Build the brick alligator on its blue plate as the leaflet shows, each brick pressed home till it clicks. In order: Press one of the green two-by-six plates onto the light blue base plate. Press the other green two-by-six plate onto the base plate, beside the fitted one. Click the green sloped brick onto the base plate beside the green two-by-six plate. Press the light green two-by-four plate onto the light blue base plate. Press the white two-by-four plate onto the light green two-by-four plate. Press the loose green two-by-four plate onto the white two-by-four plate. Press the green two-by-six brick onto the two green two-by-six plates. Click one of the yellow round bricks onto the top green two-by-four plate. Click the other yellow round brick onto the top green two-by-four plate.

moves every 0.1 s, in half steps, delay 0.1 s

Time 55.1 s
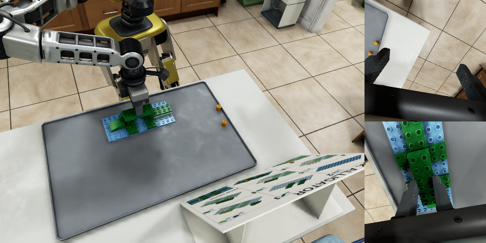C553 R478662381500600500538500408025e409590371 L571598450500600500581500559110e590564516

hold
R500500500
R500504500
R500510500
R500512500
R500512500
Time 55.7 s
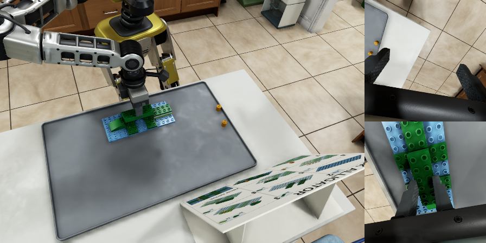C553 R478663381500600500539500408025e409590371 L571598450500600500581500559110e590564516

R500510500
R498510502
R498512502
R500512500
R502508498
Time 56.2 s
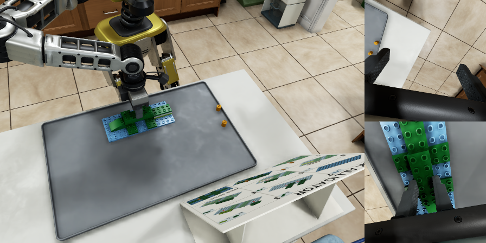C553 R478666381500600500539500408025e409591371 L571598450500600500581500559110e590564516

R500506500
hold
hold
R500508500
R500516500
R500520500
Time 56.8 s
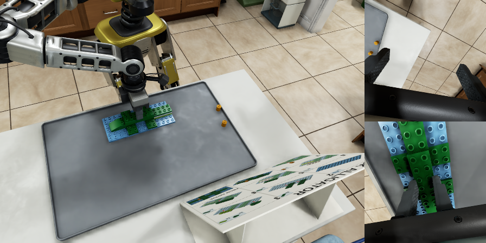C553 R478667381501600500539499408025e409592371 L571598450500600500581500559110e590564516

R498526500
R498530500
R498526500
hold
hold
R498512500
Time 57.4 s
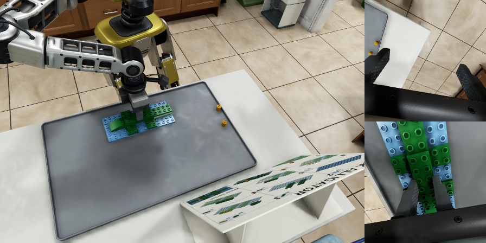C553 R478668381501600499539499408025e410592371 L571598450500600500581500559110e590564516

R500502500502500502510
R500500500502500502507
hold
hold
R500496500
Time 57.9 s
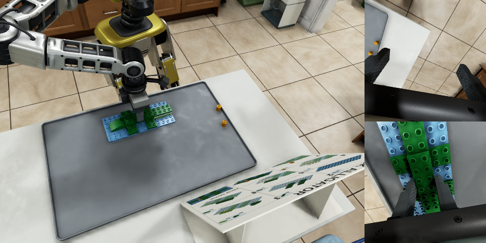C553 R478668381500600500539500408032e410593370 L571598450500600500581500559110e590564516

R500484500
R506472499500498500500
R538470498500492500500
R574472497500484500495
R598480498500480500500e599482482
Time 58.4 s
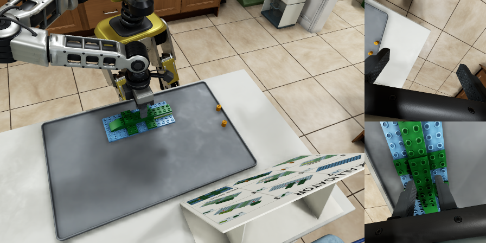C553 R483663381500600500542500409028e412591370 L571598450500600500581500559110e590564516

R608488497500478500500
R610494497498476500500
R612500497500476498500
R612502497500476498500
R610504497500478500500
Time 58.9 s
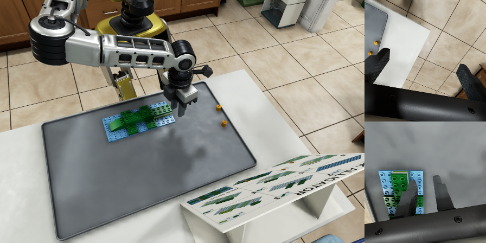C553 R513660380500600500561500420027e441589368 L571598450500600500581500559110e590564516

R610508497500478500500
R610512495500476498500
R602516496498478498500
R592518495498480498500
R570524497500486498500
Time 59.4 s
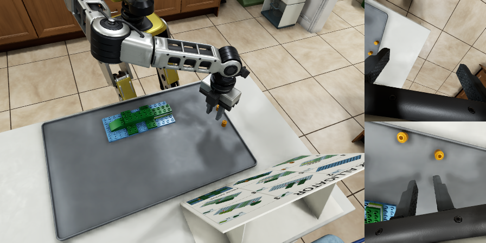C553 R541663379499600500576501435027e468594376 L571598450500600500581500559110e590564516

R546530497500490498500
R524528496
R508522497
hold
R498504498
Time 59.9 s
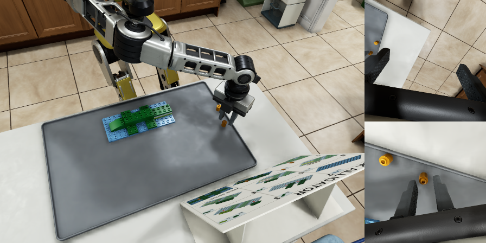C553 R550669379500600500580500439027e480600384 L571598450500600500581500559110e590564516

hold
hold
R498508502
R496514504
R496516502
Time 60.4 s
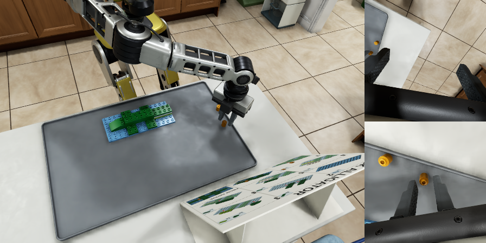C553 R550671379500600500580500439027e479600384 L571598450500600500581500559110e590564516

R498514500
R500510500
R502504500500500500473
hold
hold
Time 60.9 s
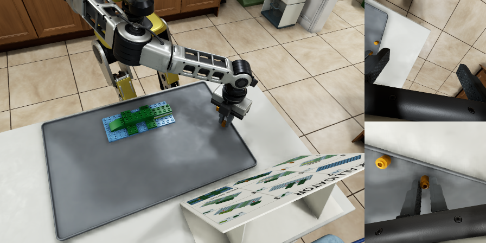C553 R549673379500600500580500439015e479602384 L571598450500600500581500559110e590564516

hold
R500498500
R498486500
R492472501500496500500
R464460504500480500500
R430458507500464502500
R402462508500450500500
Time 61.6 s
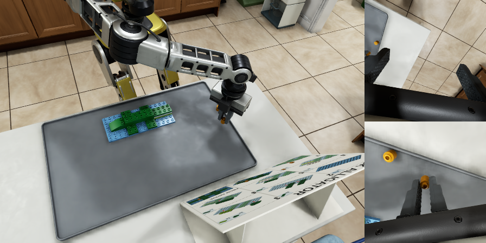C553 R546668380500600500583500444014e475598381 L571598450500600500581500559110e590564516

R384468509500440500500e392466448
R374476510502434502500e383468457
R373482513502434504500
R377490512500436502500
R382494510500438502500
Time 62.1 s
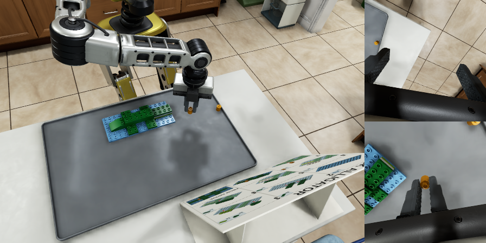C553 R517660382501600500600499495014e447590368 L571598450500600500581500559110e590564517

R400502510500448502500
R420510508500458502500
R450514505500472502500
R474516503502486502500
R490512501
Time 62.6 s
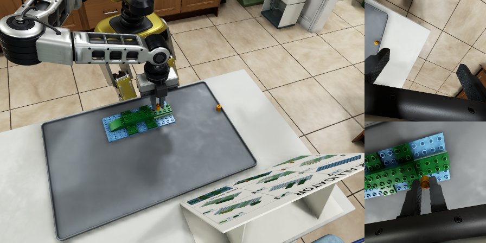C553 R493661384500600500593500537014e425590367 L571598450500600500581500559110e590564517

hold
hold
hold
R500502500
R500506500
R500510500
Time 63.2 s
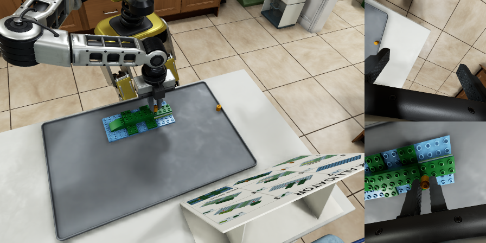C553 R492662385500600500592500538014e424591368 L571598450500600500581500559110e590564517

R500510500
R500510500
R500510500
R500508500
R500506500
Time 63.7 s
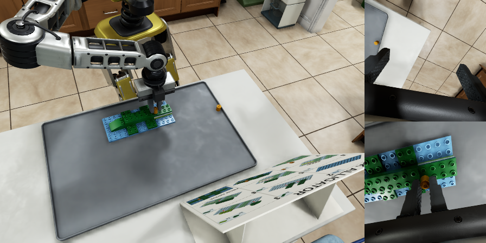C553 R492665385500600501592500538014e424592367 L571598450500600500581500559110e590564517

R500506500
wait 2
R500506500
R500510500
R500514500
R500516500
R500516500500500500500
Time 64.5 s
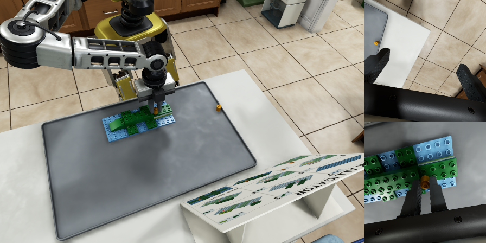C553 R492666385500600500592500538014e424592367 L571598450500600500581500559110e590564517

hold
hold
R500510500
R500504500
hold
hold
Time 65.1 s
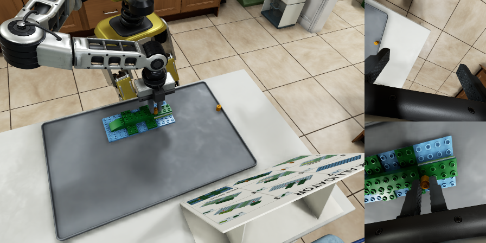C553 R492666385500600500592500538014e424592367 L571598450500600500581500559110e590564517

R500502498
hold
hold
R500502500
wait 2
R500504500
R500508500
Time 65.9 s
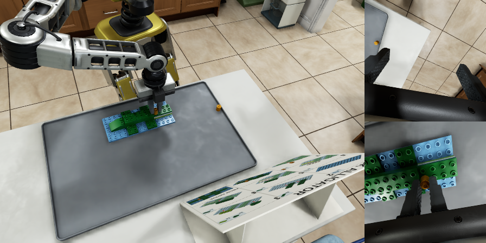C553 R492666384500600500592500538014e424592367 L571598450500600500581500559110e590564517

R500510500
R500510500
R500508500
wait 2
R500504500
R500500500500498500510
R500500500500498500508
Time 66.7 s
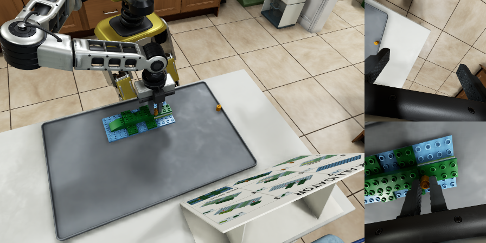C553 R492667384500600500592500538014e425593367 L571598450500600500581500559110e590564517

R500500500500500500500
hold
R500496500
R500486500
R506474501
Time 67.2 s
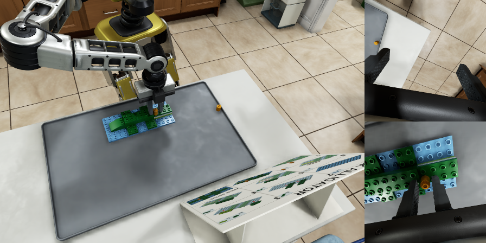C553 R492666384500600500592500539022e424593367 L571598450500600500581500559110e590564517

R533470507e534480499
R566472514500500500505
R590480519
R601490522
R603500524
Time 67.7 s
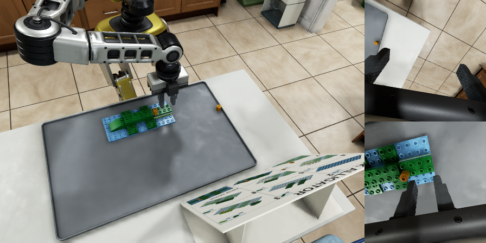C553 R504660387500600500592500539027e437589367 L571598450500600500581500559110e590564516

R605506524
R605508522
R603514522
R595518521
R582522518
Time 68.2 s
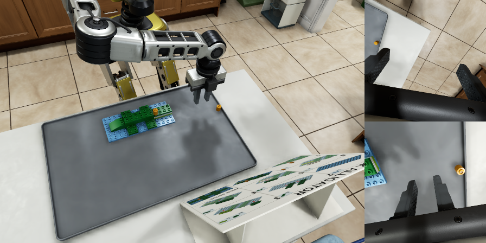C553 R532661393499600500592501539027e464592374 L571598450500600500581500559110e590564516

R559528512
R539532506
R520528502
R506520499
R500512498
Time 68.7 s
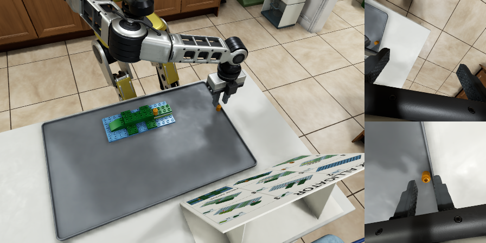C553 R546668396499600500592500539027e477598382 L571598450500600500581500559110e590564516

hold
R500500500
hold
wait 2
R500506500
R500514500
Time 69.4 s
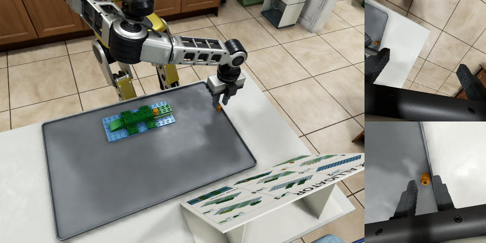C553 R546670396500600500592500539027e477599382 L571598450500600500581500559110e590564516

R500518500
R500514500
R500508500
R500504500
hold
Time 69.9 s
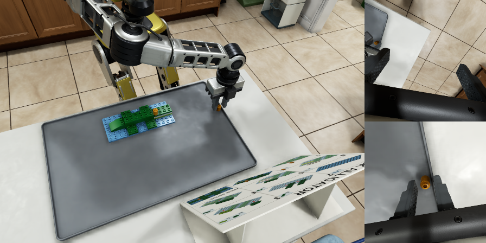C553 R546673396500600500592500539027e478601382 L571598450500600500581500559110e590564516

R500500500500500500473
hold
hold
hold
R500498500
R500488500
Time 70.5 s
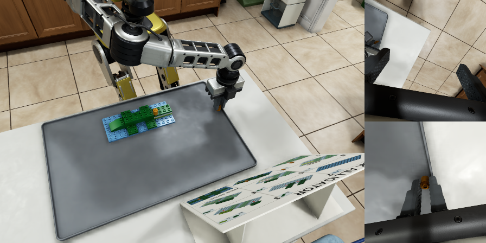C553 R546673396500600500592500539014e478601382 L571598450500600500581500559110e590564516

R496476498
R473464495e476470480
R447458493
R425458489
R412466487
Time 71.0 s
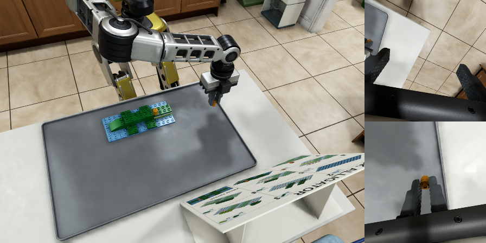C553 R539665395500600500592500539014e472595378 L571598450500600500581500559110e590564517

R404472485
R402476488
R400480486
R400484486
R402488486
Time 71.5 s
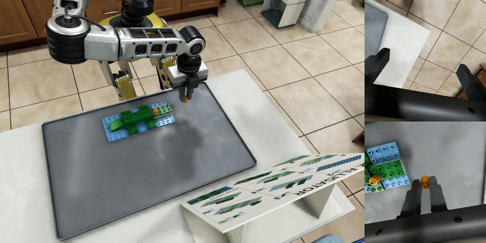C553 R513658391501600500592500539014e449589369 L571598450500600500581500559110e590564517

R406494487
R418500488e418492500
R437506490
R459512494
R480514498
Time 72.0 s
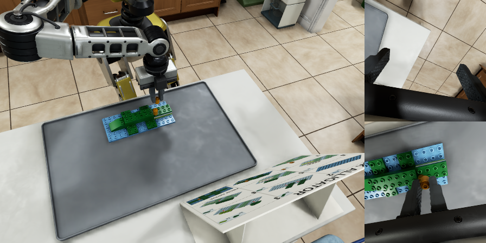C553 R492657388500600500592500539014e426587368 L571598450500600500581500559110e590564516

R492510499
hold
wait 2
R500502502
R498506504
R498510504
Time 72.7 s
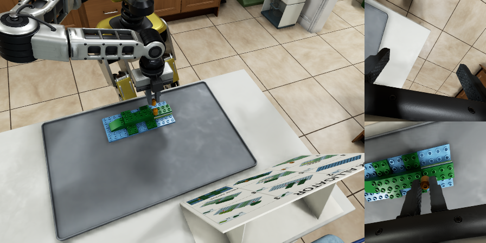C553 R490659388500600500592500539014e423588368 L571598450500600500581500559110e590564516

R500510502
R500510500
R500510500
R500510498
R500510498
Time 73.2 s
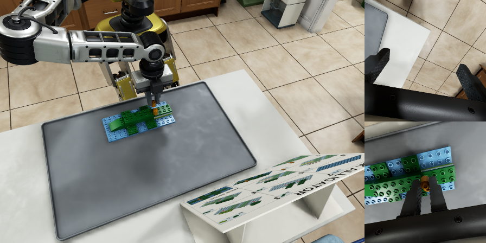C553 R490662389500600500592500539014e423590368 L571598450500600500581500559110e590564516

R500510498
R502510498
R502510498
R500510500
R500508500
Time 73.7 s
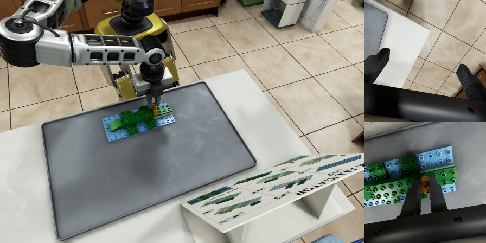C553 R490664388500600500592500539014e424591368 L571598450500600500581500559110e590564516

R500506500
R500504500
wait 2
R500506500
R500510500
R500514500
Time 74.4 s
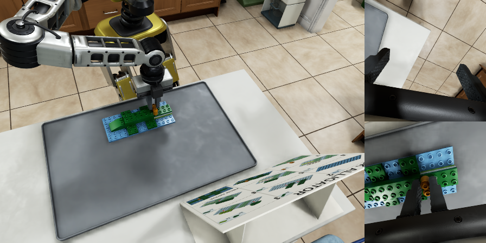C553 R490666388500600500592500539014e424592367 L571598450500600500581500559110e590564516

R500516500
hold
hold
R500510500
R500504500
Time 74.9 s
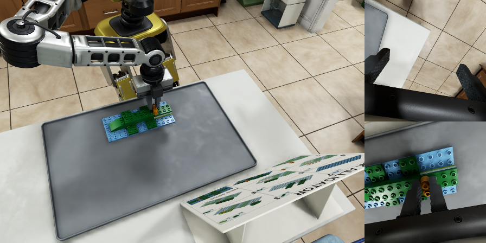C553 R490666388500600499592500539014e424592367 L571598450500600500581500559110e590564516

R500502500
R502502498
hold
hold
hold
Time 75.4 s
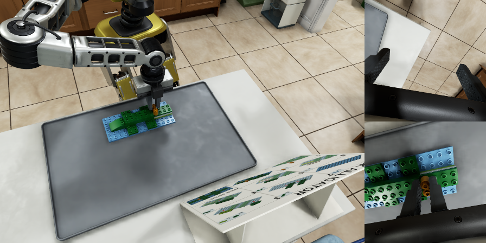C553 R490666388500600500592500539014e424592367 L571598450500600500581500559110e590564516

R500504500
R500508500
R500510500
R500510500
hold
hold
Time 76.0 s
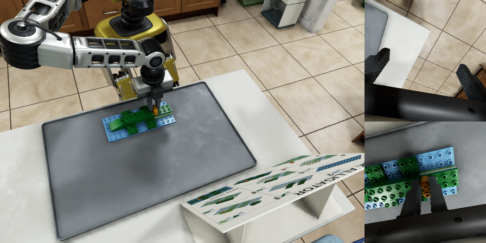C553 R490667388500600500592500539014e424592367 L571598450500600500581500559110e590564516

R500510500
R500512500
R500514500
R500516500
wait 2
R500508500
R500502500500500500510
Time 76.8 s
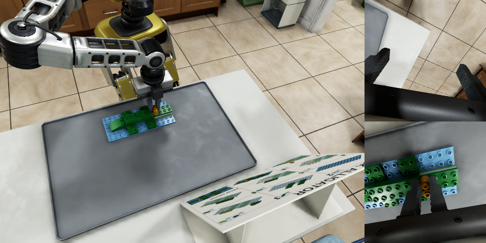C553 R491667388500600500592500539014e424593367 L571598450500600500581500559110e590564516

R500500500500500500508
hold
hold
R500498500
R500488500
R500474500
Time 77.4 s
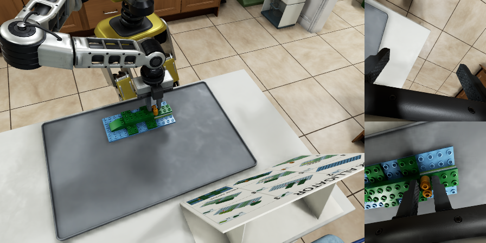C553 R491667388500600500592500539022e424592367 L571598450500600500581500559110e590564516

R496450502
R494430505500500500540e484464504
R491416509500500500540e482458506
R489412511500500500540e483458508
R489422511502500500540e487464509
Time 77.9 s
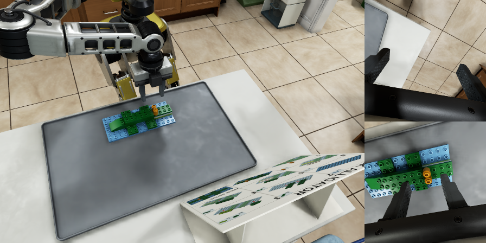C553 R489652389500600500592500539062e421585368 L571598450500600500581500559110e590564516

R493438509502500500536
R494458505
R496476502
R498488502
hold
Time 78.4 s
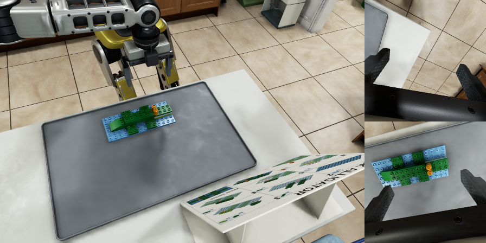C553 R487637391501600500592499539110e418579370 L571598450500600500581500559110e590564516

hold
hold
hold
hold
hold
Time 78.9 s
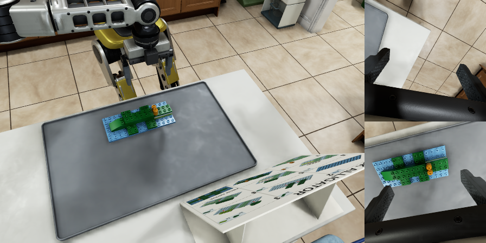C553 R487637391501600500592499539110e418579370 L571598450500600500581500559110e590564516

hold
hold
hold
hold
hold
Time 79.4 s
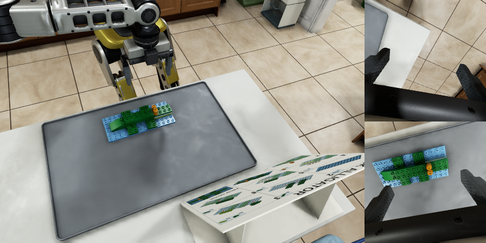C553 R487637391500600500592499539110e418579370 L571598450500600500581500559110e590564516

done
